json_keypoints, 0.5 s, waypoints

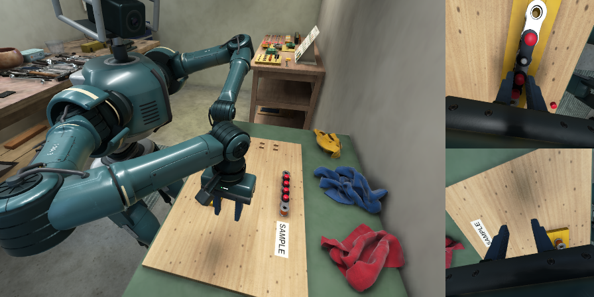R 423 -267 998, 0 1 -100, -99 10 0, 40. L 349 -21 927, 0 0 -100, -99 10 0, 22. Base. Camera 492 -609 1444, -19 78 -59, 97 24 1
{"right": {"points": [422.2, -267.9, 1118.2, 452.5, -270.1, 998.4, 393.2, -264.1, 998.1]}, "left": {"points": [348.7, -21.5, 1047.3, 328.0, -18.7, 927.3, 369.8, -23.0, 927.3]}, "base": [0.0, 0.0, 0.000]}

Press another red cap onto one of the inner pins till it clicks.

{"right": {"points": [422.1, -267.7, 1118.2, 452.4, -270.0, 998.3, 393.1, -263.9, 998.1]}, "left": {"points": [349.0, -21.3, 1048.1, 339.2, -19.9, 928.1, 359.1, -22.0, 928.1]}, "base": [-0.1, 0.0, 0.000]}
